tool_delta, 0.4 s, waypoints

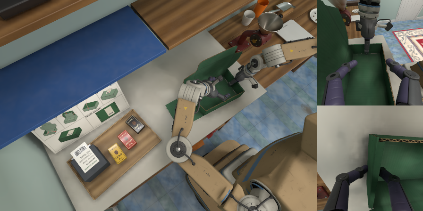R 395 998 532, -19 98 6, -86 -14 -49, 2, tips 0 -11 144, 0 8 146. L 303 900 462, 71 60 37, 46 -1 -89, 70, tips 0 47 146, 0 -39 146. Base. Camera 1874, 0 93 38, 100 0 0

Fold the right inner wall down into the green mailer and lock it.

R500499500500500500498t500523487i500469481 L533491563501493500499t500496500i500497500 B500500500
